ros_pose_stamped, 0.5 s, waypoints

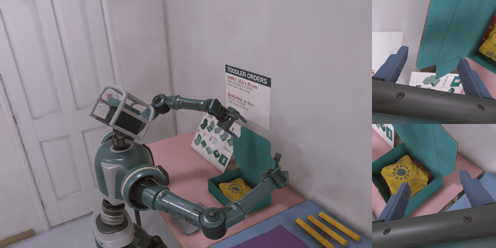R 591 -327 259, 48 70 -52, 84 -53 7, 77. L 614 -48 379, 70 2 -71, -71 -7 -70, 78. Base. Camera -196 -1232 1055, 37 84 -41, 90 -43 -8
right_pose: {position: {x: 0.5907, y: -0.3274, z: 0.2591}, orientation: {x: -0.755, y: -0.436, z: -0.443, w: 0.210}}
right_gripper: {position: 0.0771}
left_pose: {position: {x: 0.6145, y: -0.0483, z: 0.3789}, orientation: {x: -0.680, y: 0.628, z: -0.270, w: 0.266}}
left_gripper: {position: 0.0776}
base: {forward: 0.0000, left: 0.0000, turn_left: 0.000}

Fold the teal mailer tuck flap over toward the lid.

right_pose: {position: {x: 0.5924, y: -0.3302, z: 0.2603}, orientation: {x: -0.762, y: -0.406, z: -0.446, w: 0.235}}
left_pose: {position: {x: 0.6229, y: -0.0505, z: 0.3810}, orientation: {x: -0.667, y: 0.640, z: -0.268, w: 0.272}}
left_gripper: {position: 0.0806}
base: {forward: -0.0001, left: 0.0002, turn_left: 0.000}
